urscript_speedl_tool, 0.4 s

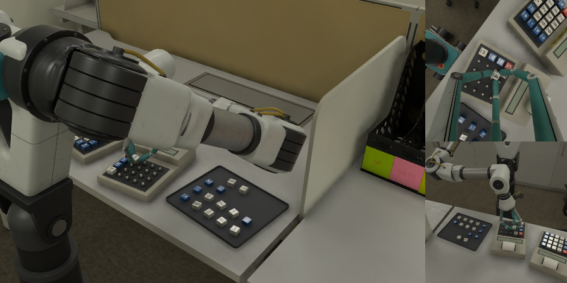R -200 756 1079, -25 96 14, 51 0 86, 19, tips 0 -16 199, 15 8 199, -14 7 199. Camera 821, 1 55 84, 100 -1 0

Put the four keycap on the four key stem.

speedl(in_tool([0.004, -0.003, 0.012, 0.01, 0.02, 0.00]), a=5)
rq_move(249)
set_thumb([0.000, 0.000, 0.000])
set_index([0.000, 0.000, 0.000])
set_middle([0.003, 0.000, -0.002])
